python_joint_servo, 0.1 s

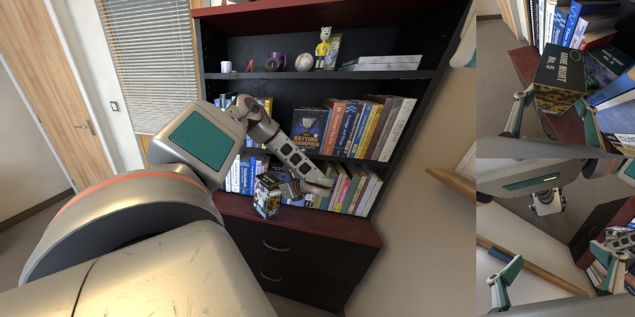R joints 154 -4 -97 57 -89 148 -170, 340 46 1413, 0 0 -100, 0 100 0, 144. L joints -62 143 32 99 -137 106 114, 539 538 922, -1 76 -65, 100 2 0, 83. Torso joints 286. Camera 94 80 1404, 44 78 -44, 87 -49 0
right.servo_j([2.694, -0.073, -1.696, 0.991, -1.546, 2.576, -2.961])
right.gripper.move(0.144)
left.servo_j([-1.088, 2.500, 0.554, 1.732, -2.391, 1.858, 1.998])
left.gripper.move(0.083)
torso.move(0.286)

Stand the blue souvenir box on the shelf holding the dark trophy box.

right.servo_j([2.694, -0.072, -1.694, 0.993, -1.545, 2.574, -2.958])
left.servo_j([-0.953, 2.480, 0.539, 1.859, -2.409, 1.921, 1.949])
left.gripper.move(0.080)
